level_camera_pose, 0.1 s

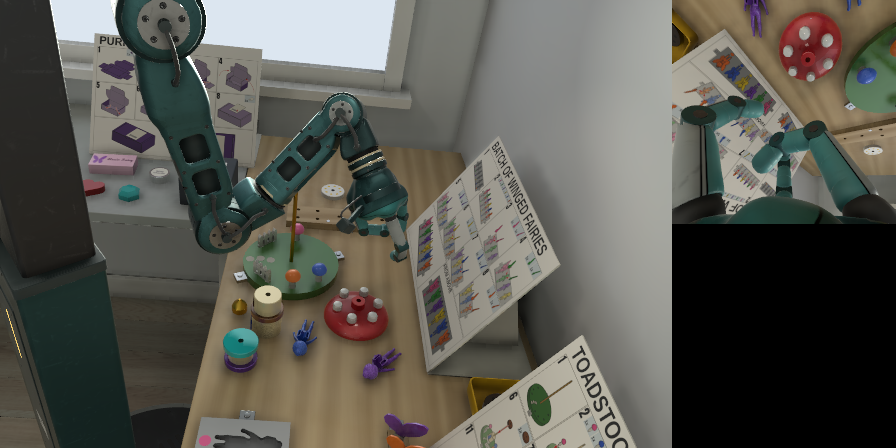R 147 613 812, 28 96 9, -43 4 90, 57, tips 0 -35 144, -19 -11 100, -47 27 153. Base. Camera 785, 6 58 81, 100 -10 0
R537653453528596509457504590057t500500500i500500500m500500500 B500500500

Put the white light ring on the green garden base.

R533653466528595513447504585057t500499500
